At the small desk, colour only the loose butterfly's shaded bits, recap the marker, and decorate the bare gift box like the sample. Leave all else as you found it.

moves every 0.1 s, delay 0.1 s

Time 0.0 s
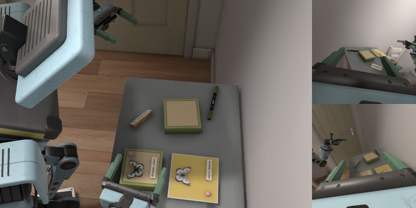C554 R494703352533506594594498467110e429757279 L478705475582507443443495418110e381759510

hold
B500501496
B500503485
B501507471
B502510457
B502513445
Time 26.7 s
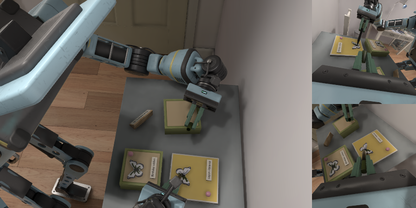C554 R515738352532565569590502456013e434736288 L528734397459526413409491540013e486747478

R497501504
hold
R499501501
R499498501
R501496501
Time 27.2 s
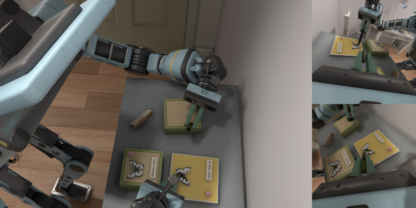C554 R514738353532565569590502456013e433737288 L528734397459526413409491540013e486747478

R507495500
R512498500
R509501500
R503502500
R500503500
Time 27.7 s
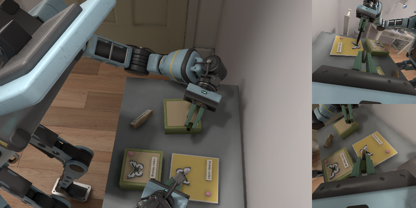C554 R517737354531565569590503457013e436735290 L528734397459526413409491540013e486747478

R500504499
R500502498
R499501497
R499501496
R499501496
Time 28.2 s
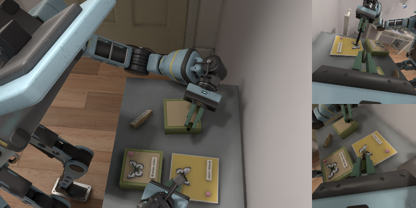C554 R517738353531565569590503457013e436736289 L528734397459526413409491540013e486747478

R498501496
R498501496
R500501497
R503501498
R504501501
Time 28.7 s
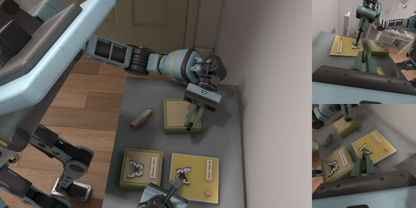C554 R517738351531564570590503457013e435736288 L528734397459526413409491540013e486747478

R504501503
R504501504
R504501504
R504501504
R504501505
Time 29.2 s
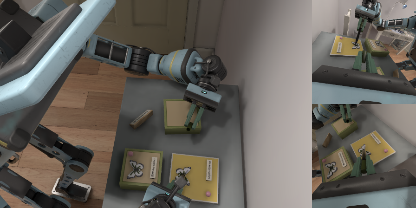C554 R518738352531565569590503457013e436735289 L528734397459526413409491540013e486747478

R503501504
R503501504
R503501504
R503501504
hold
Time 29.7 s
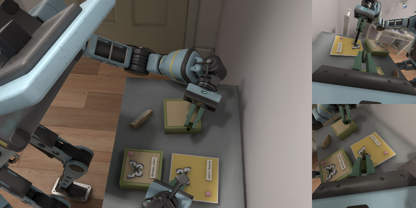C554 R520738354531565569590503457013e438735291 L528733397459526413409491540013e486747478

hold
R500497501
R500494501
R500494501
hold
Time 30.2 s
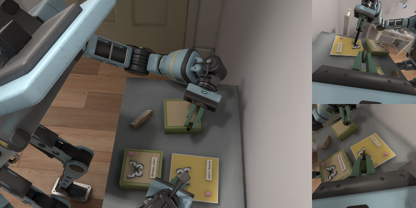C554 R520736355531565569590503457013e439734291 L528734397459526413409491540013e486747478

R500499500
hold
R500498500
R500491502
R500484506501500499500
R499483515505497496500
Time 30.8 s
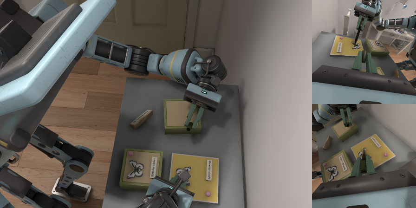C554 R520734355531565569590503457013e439733291 L528734397459526413409491540013e486747478

R498484523509494492500e501512511
R498485528511493490500
R498484531512493490500
R498487526510495492500
R499491519507496494500
